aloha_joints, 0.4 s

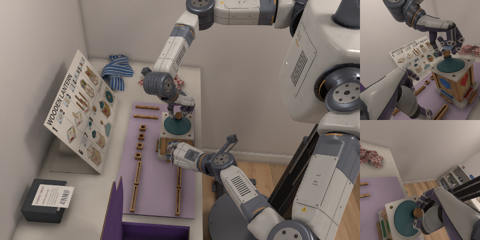R joints 83 9 -106 78 106 -103 -148, 448 -55 207, 0 0 -100, -78 -62 0, 32, tips 15 23 124, 24 71 125, 7 70 125, -10 40 66, -22 39 60. L joints 49 59 -98 122 159 32 -76, 429 103 160, 18 -41 -89, -88 35 -34, 56, tips 15 2 124, 15 -95 125, 7 -43 74, -10 -40 66, -22 -39 59. Torso joints 856. Base. Camera 476 733 997, -3 -69 -72, -100 -4 8
[0.859, 1.035, -1.709, 2.133, 2.777, 0.559, -1.328, 0.59, 0.015, 0.002, 0.124, 0.015, -0.095, 0.125, 0.007, -0.043, 0.074, -0.010, -0.040, 0.066, -0.022, -0.039, 0.059, 1.440, 0.155, -1.858, 1.369, 1.847, -1.794, -2.587, 0.33, 0.015, 0.023, 0.124, 0.024, 0.071, 0.125, 0.007, 0.070, 0.125, -0.010, 0.040, 0.066, -0.022, 0.039, 0.060, 0.856, 0.000, 0.000, 0.000]

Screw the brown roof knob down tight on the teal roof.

[0.859, 1.034, -1.710, 2.132, 2.778, 0.559, -1.329, 0.58, 0.015, 0.002, 0.124, 0.015, -0.096, 0.125, 0.007, -0.043, 0.074, -0.010, -0.040, 0.066, -0.021, -0.039, 0.059, 1.440, 0.160, -1.856, 1.374, 1.847, -1.787, -2.566, 0.20, 0.015, 0.031, 0.124, 0.023, 0.063, 0.125, 0.007, 0.063, 0.125, -0.010, 0.041, 0.066, -0.022, 0.039, 0.060, 0.856, 0.000, 0.000, 0.000]
